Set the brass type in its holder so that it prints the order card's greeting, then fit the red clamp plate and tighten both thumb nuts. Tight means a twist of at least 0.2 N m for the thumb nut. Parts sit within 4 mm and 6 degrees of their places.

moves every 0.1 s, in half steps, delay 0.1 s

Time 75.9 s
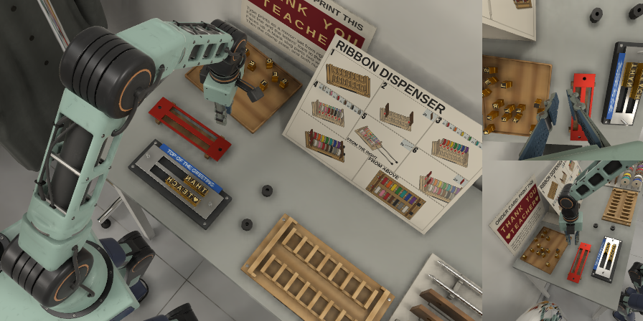C567 R498759398500600500469500405022e462634340

R581500601502476498500e544582554
R577500596502478498500e540590553
R575500596502478498500e540606553
R567506582502480498500e535612548
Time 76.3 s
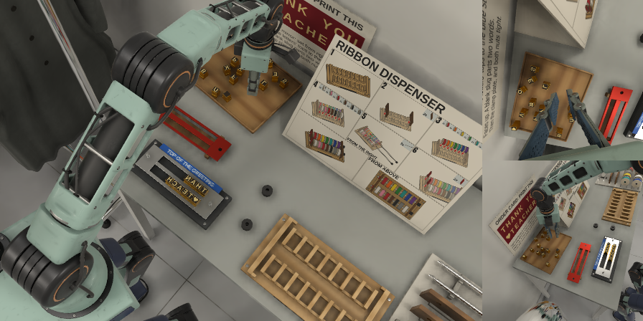C567 R516759419500600500486500401022e473652352

R554516566502484498500
R532522540
R512524516
R501514504
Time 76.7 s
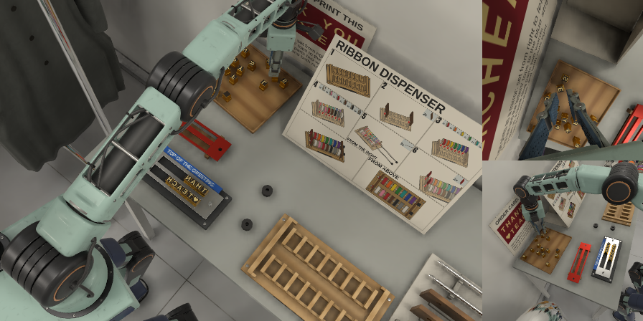C567 R528762432500600499497499400022e479676361

R500504502502500498500
hold
hold
R500514500
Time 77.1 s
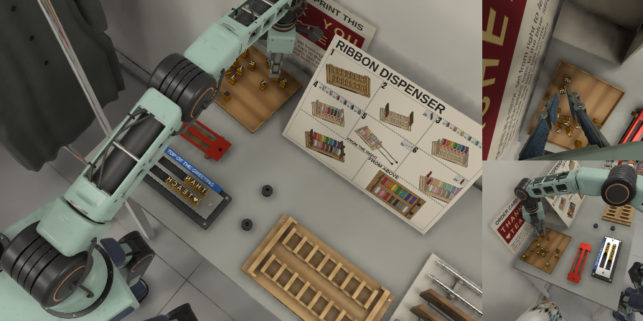C567 R528764432501600500498500400022e479677361

R500528500
R500530500
R500520500
R500510500
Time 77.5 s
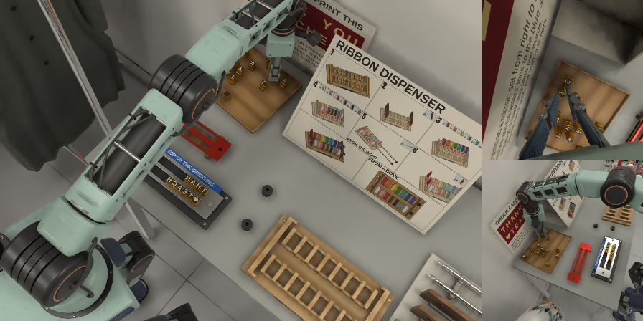C567 R528768432501600500497500400022e479678361

R500504500500502500486
hold
hold
hold
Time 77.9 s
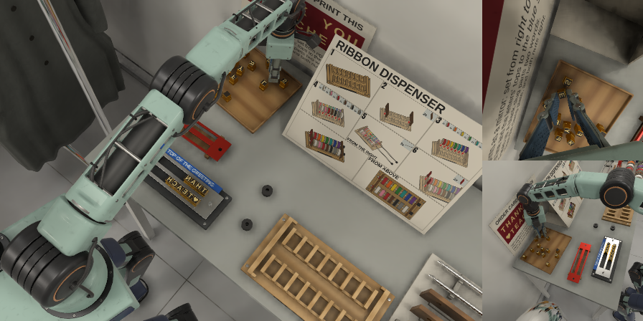C567 R528770432501600500497501400016e479679362

hold
hold
R500498500
R500484500
R498466498
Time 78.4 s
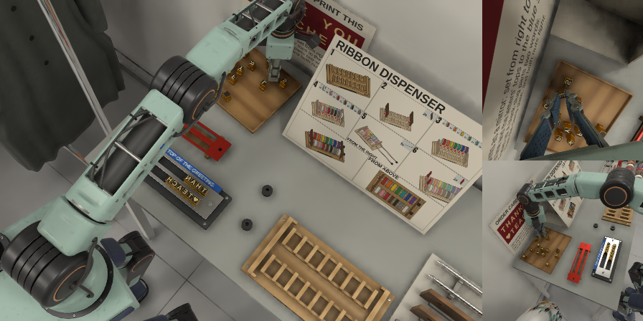C567 R528770432501600501497501400014e479679362

R488444488500502500500
R476434474500506500500
R457450452500512500500
R438480433500516500500
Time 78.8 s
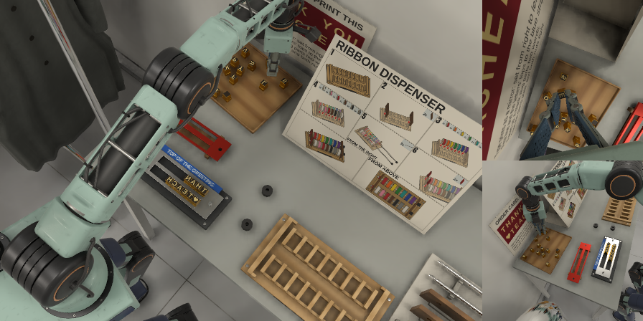C567 R525759430501600501495501400014e477667358

R426496419500518502500
R421498412498520502500
R420500410498522502500
R416500407498522502500e445428454
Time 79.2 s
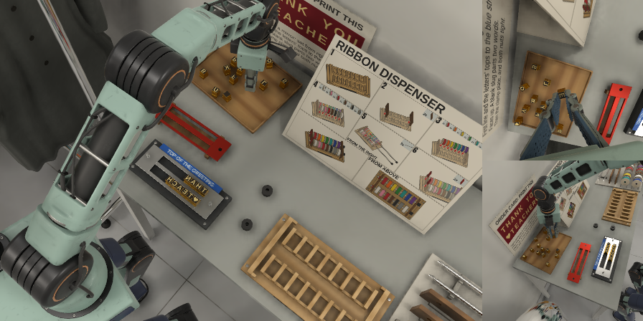C567 R510757414502600502481502402014e469644347

R418498407497522504500
R418498409495522503500
R418500409496522501500
R417500411498522502500
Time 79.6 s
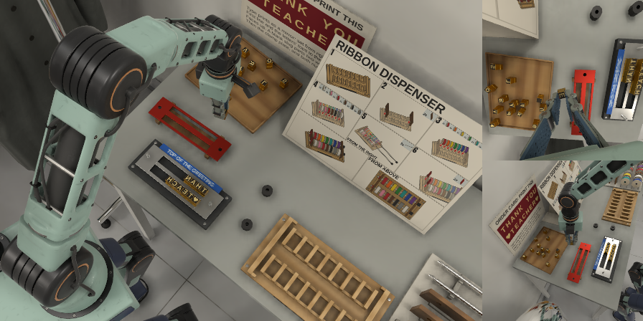C567 R492756394501600502465502406014e457629336

R417498411498522502500
R420498410498520502500
R423500414498520502500
R427504417498520502500
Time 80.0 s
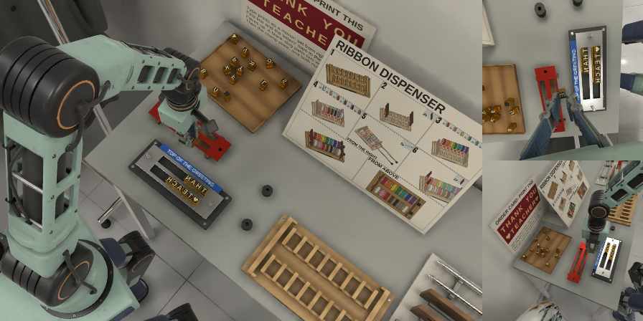C567 R474756375501600502450502413014e445619324

R440518433498516502500
R457532452498510502500
R476536474498506502500
R491530490
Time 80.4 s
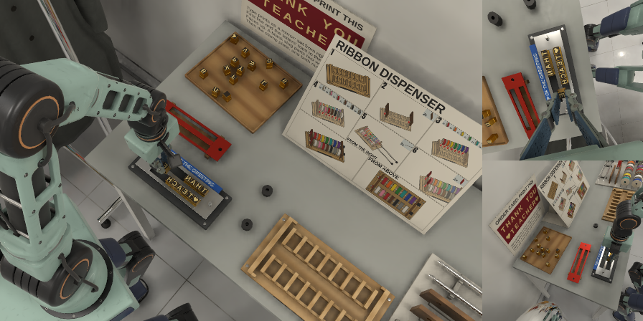C567 R461760361501600501440502420014e439616318

R500516500
hold
hold
R500500500
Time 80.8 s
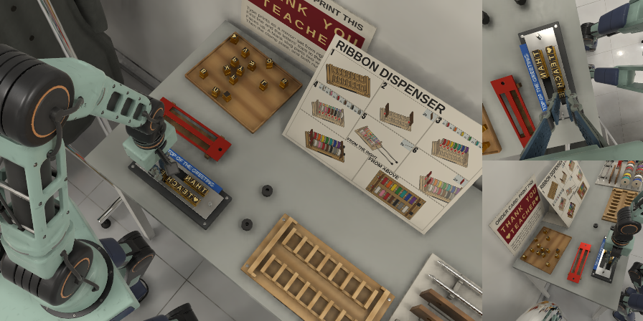C567 R460764360501600501439501421014e441617321

hold
R502504498
R504506499500502500500
R502510498
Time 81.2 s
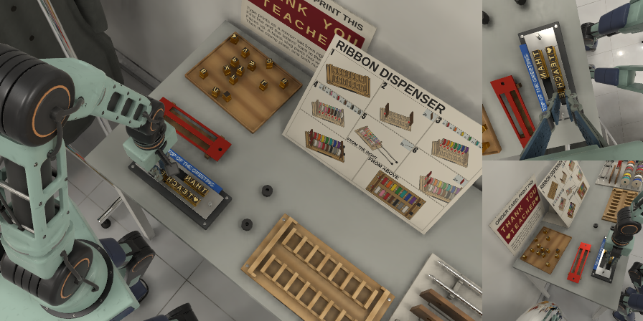C567 R460765359501600501439501421014e441617321

R500510500
R500506500
R500502500
hold
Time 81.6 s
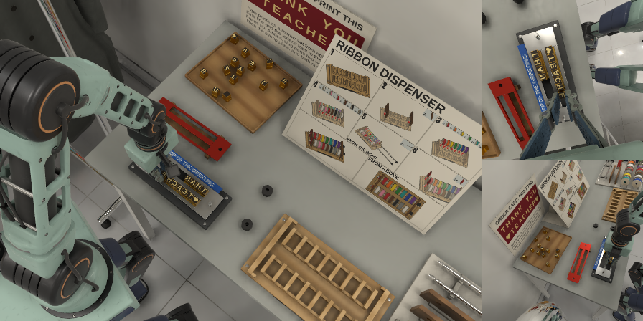C567 R460766359501600501438501421014e442618323

R500500500
hold
R502504498
R502508498
R502508498
R502504498500500500510
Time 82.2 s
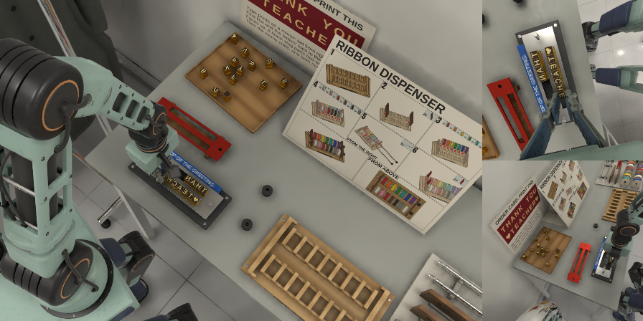C567 R460768359501600501438501421014e443618324

R500502498500500500508
hold
R500500500
hold
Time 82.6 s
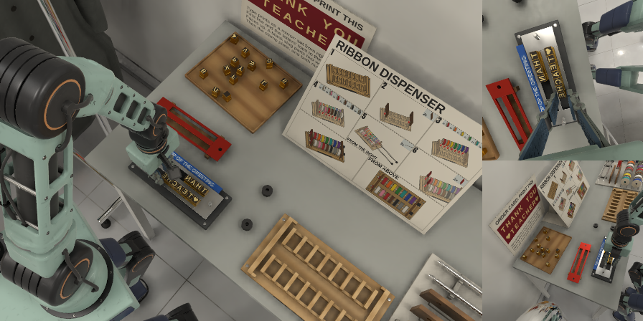C567 R461768359501600501438501421022e443619325

R500486500
R502470502
R513464520500510500500
R529468547500524500500
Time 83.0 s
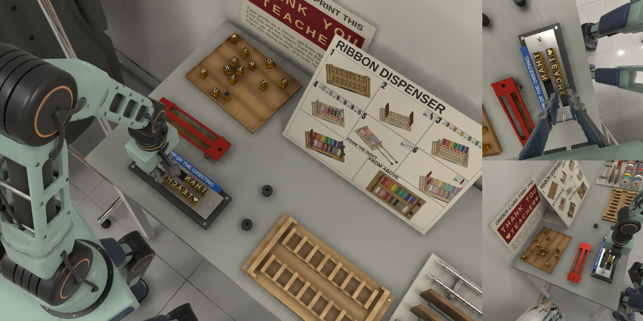C567 R461764359501600501437501422022e442617322

R546482575500538502500e506514536
R559494595500548502500
R566500604500554500500
R569498609500556498500
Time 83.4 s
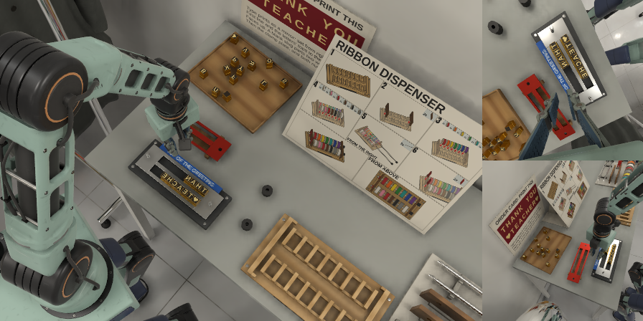C567 R472760377500600500417500445022e443620328

R565498606502554498500
R565498608502556500500
R567500607502556500500
R568500605502554498500
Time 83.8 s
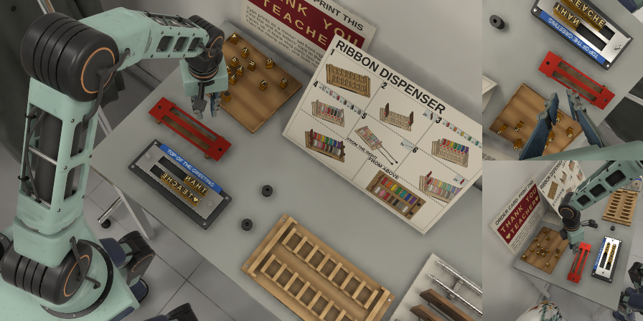C567 R487760400500600500401500484022e449631344

R567498607502554498500
R569498609502554498500
R566500604502552498500
R562500600502552498500
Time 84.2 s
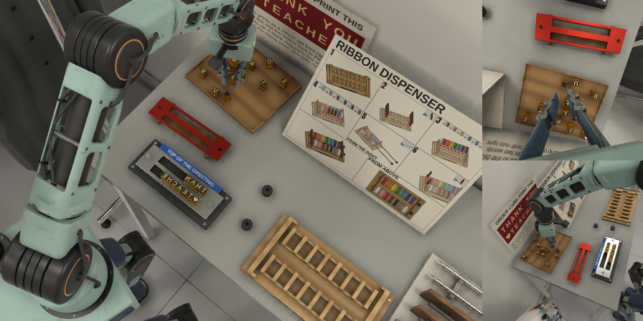C567 R502759423500600499403500525022e454647358

R556504588504546499500
R550512577504538499500
R534518550502524498500
R514524523502510500500
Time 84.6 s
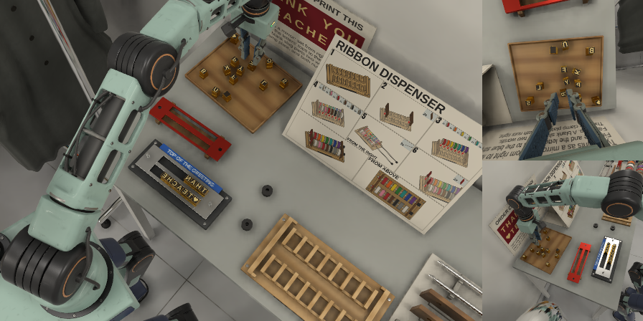C567 R513761440501600500416501554022e463671369

R503518507
R502508500502500498500
R502502500502500498500
hold
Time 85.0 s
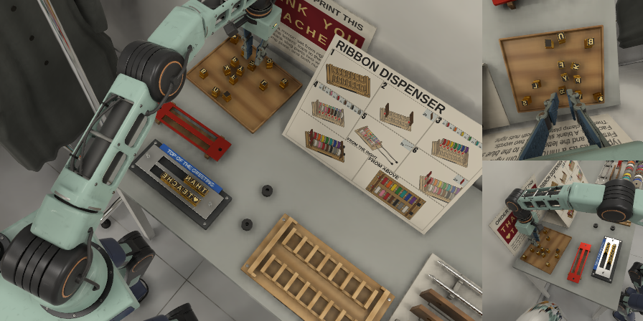C567 R514764441501600500417500556022e465678370

hold
R500508502
R500522502
R500530502
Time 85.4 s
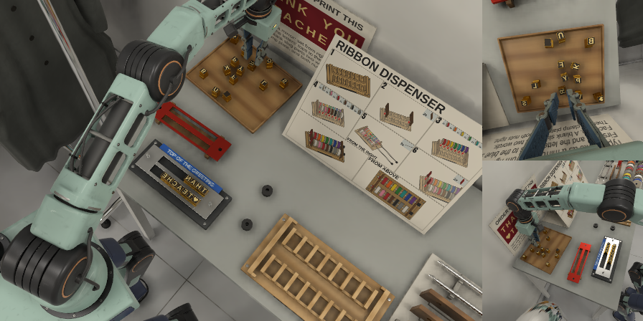C567 R514765442501600501417500556022e465678370

R500524500
R500514500
R500508500500500500486
hold
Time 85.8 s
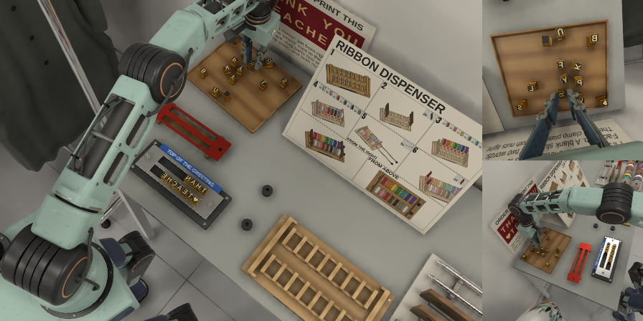C567 R514770442501600501417500556022e466680370

hold
hold
hold
R500488500
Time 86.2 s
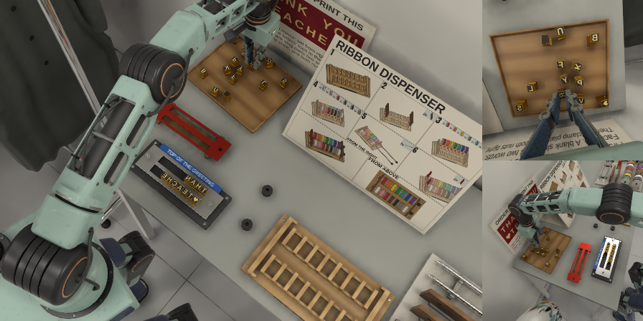C567 R514770442501600501417500556014e466680370

R500470500
R492448488500494500500
R479434468500484500500e466412484
R461442445500472500500
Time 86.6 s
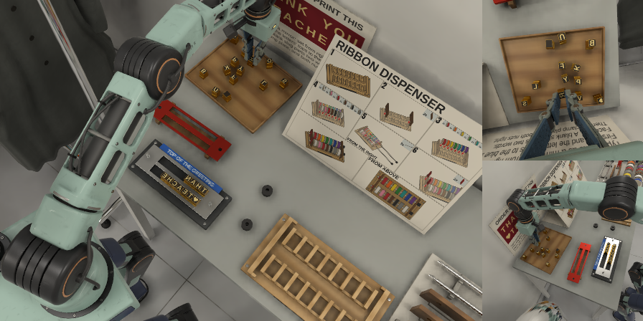C567 R513762440501600501415500553014e465675369

R448472424498460500500
R438494413498454500500
R429500401498448500500
R425498392496444499500
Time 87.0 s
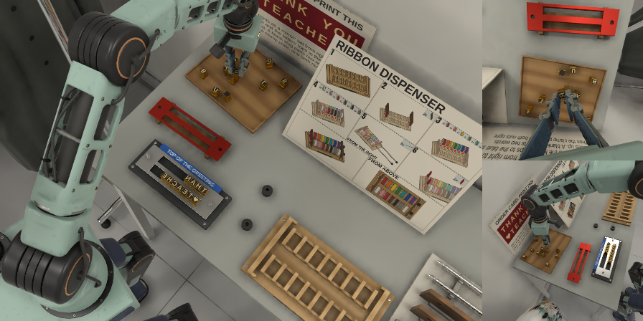C567 R501757424501600502403501525014e454650361

R423498390496442501500
R423500392496442501500
R425500392496444501500
R423500390496442501500
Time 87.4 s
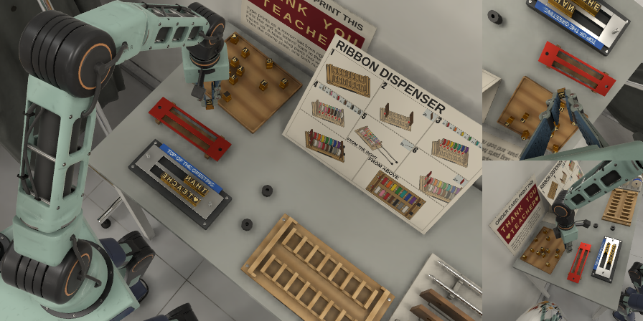C567 R484757401501600502402502481014e447632345

R425498392498442502500
R425500392498444502500
R428500395496446499500
R431506401496448499500
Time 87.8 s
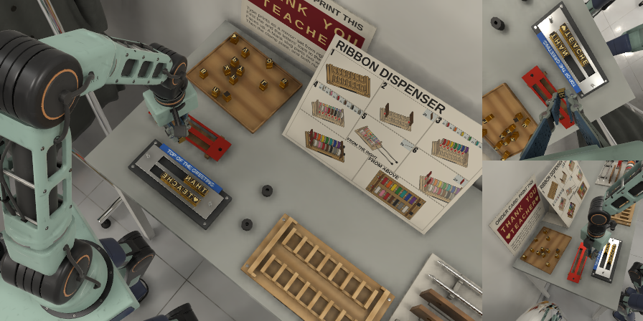C567 R468757378501600502419502442014e442620328

R444520420498458502500
R461534443498470502500
R480536474498486502500
R495528493
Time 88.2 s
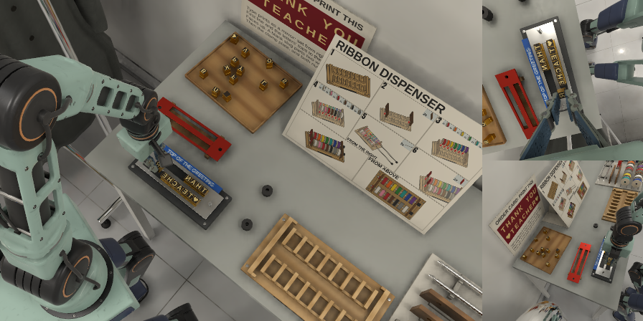C567 R457762362501600501438502421014e438616319

R500514500
R500502500500500500500
hold
hold
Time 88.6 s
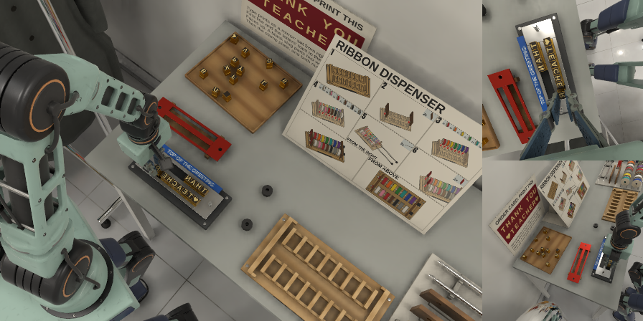C567 R456764362501600501439501421014e440617323

R509502493
R516504488
R512504490
R510506491e497502508
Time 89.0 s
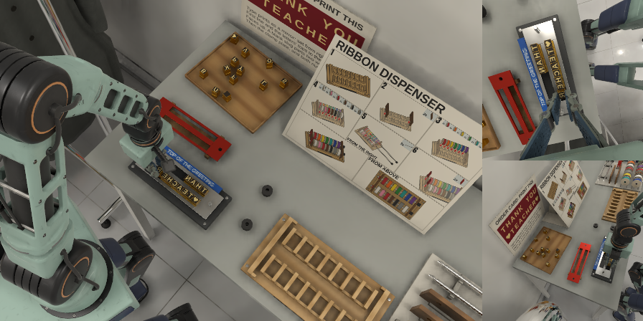C567 R458765362500600502439501421014e441617322

R510510491e496504513
R510512491
R510510491
hold
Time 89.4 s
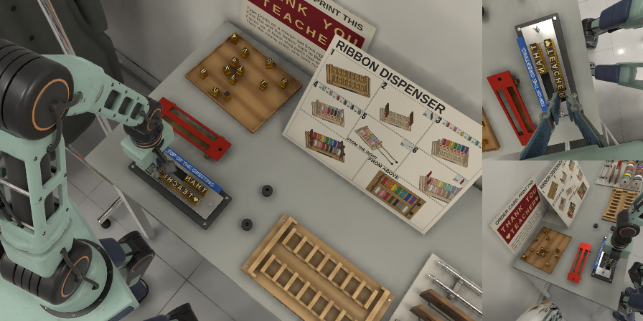C567 R458766361500600502439501421014e441618323

hold
R510496491
R510490491
hold
R507496493
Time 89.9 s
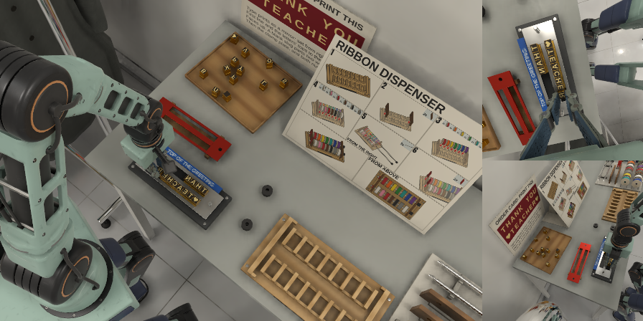C567 R458765361500600502439501421014e440617322

hold
hold
R516502487491500492500
R523506482486500488500
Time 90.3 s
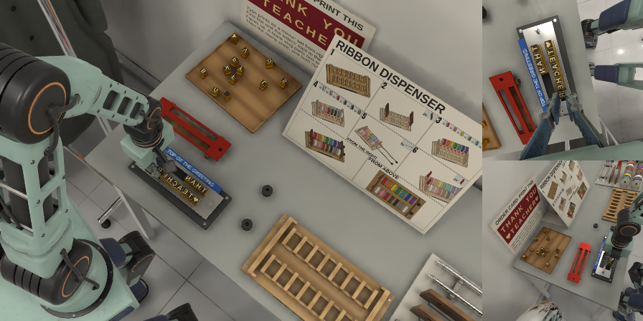C567 R458764361500600502439501421014e440617322

R521506481488502488500
R515508484
R512512488
R512516490
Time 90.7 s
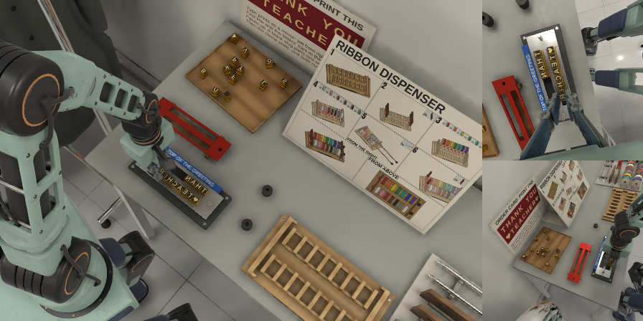C567 R460765360505600497439500421015e438618324

hold
R510516489
hold
hold
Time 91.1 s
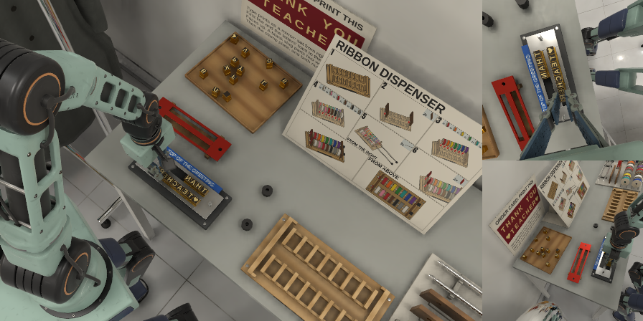C567 R460765360505600497439500421014e438618325

R510504488
R512498488
R510498488
R510500489
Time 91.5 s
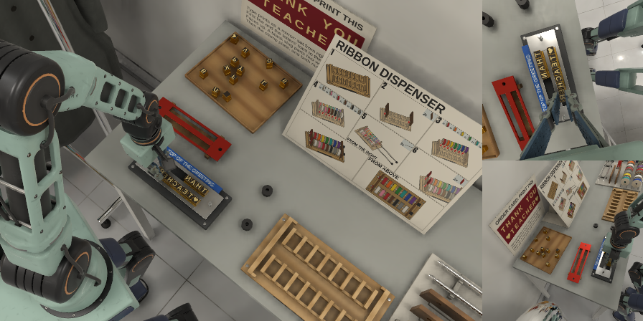C567 R460765360505600497439500421014e438618324

hold
hold
R503500496
R498498502
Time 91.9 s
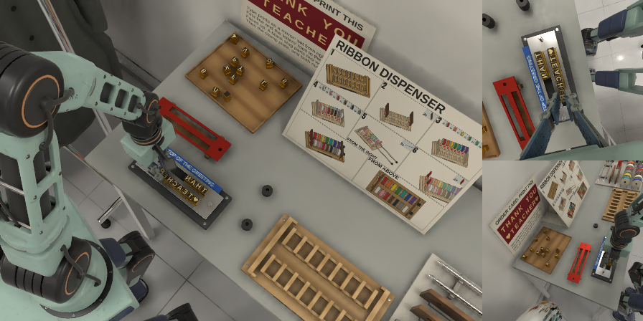C567 R460764360505600497439500421014e438617324

hold
R500500502
hold
hold
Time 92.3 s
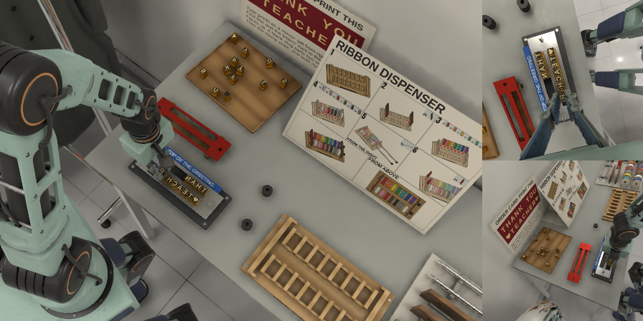C567 R460764360506600495438500421014e437618324

R500484500
R502470502
R517462517497500495500
R535466534493500491500
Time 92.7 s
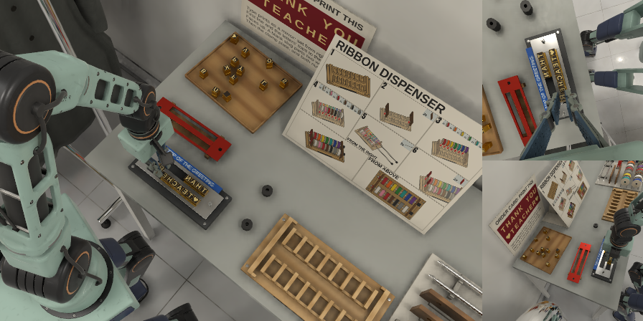C567 R460760361507600495438500421014e436616321

R557484558490500486500
R573502575487500484500
R583512585485500479500
R583512585488500478500e501554593
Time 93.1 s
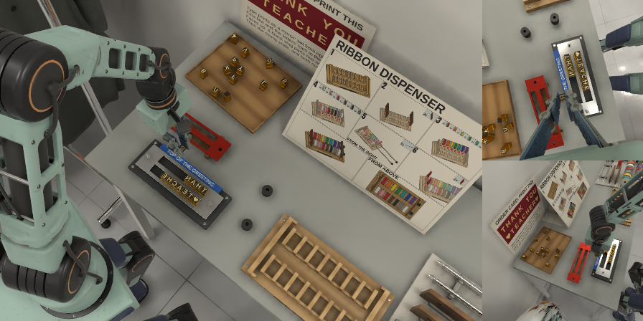C567 R474757374516598486438499421014e437620330

R585512585488500478500e499562593
R585512585488498478500
R585512585488498478500
R583512585488500478500
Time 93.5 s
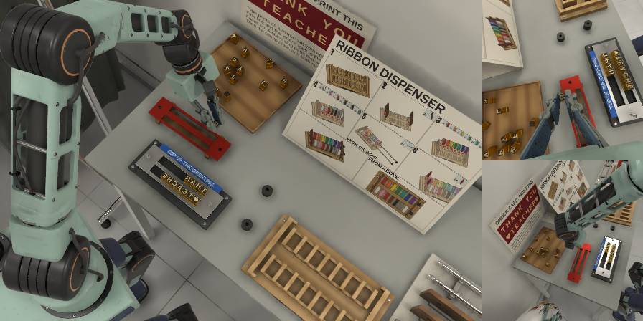C567 R493759392531592475438500421014e439634350

R578516578489500480500
R568522568491498482500
R545530544494498489500
R524538524497498493500
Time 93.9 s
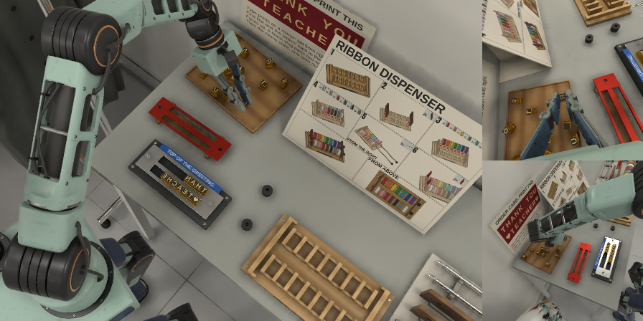C567 R508763407542584467438500422014e443652366

R511536510
R504526503
R500514500
R500506500500500500510
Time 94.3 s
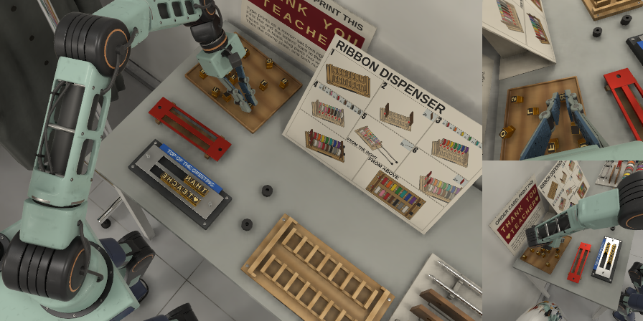C567 R510770409544583466438501421014e445661370

R500502500500500500508
hold
hold
hold
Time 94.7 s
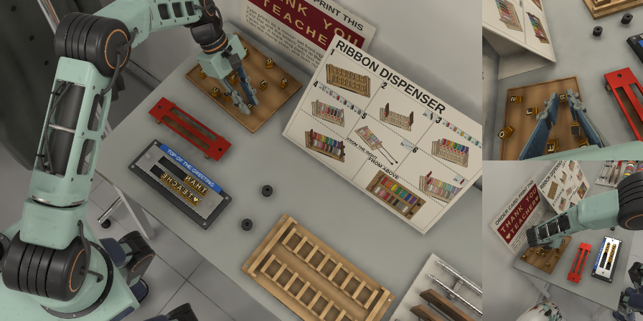C567 R511770409544583466438501421022e445661370

hold
R498484500
R498466500502500500500
R500454500507500507500
R502456498512500516500
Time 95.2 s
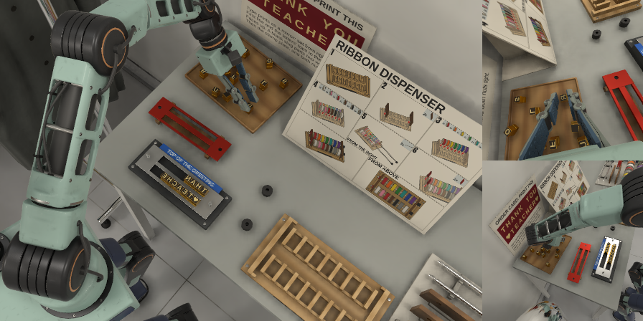C567 R510765409544584468439501421022e444658369

R502472498516500523500
R500488500520500528500
R502496500521500530500
R502496500521500530500
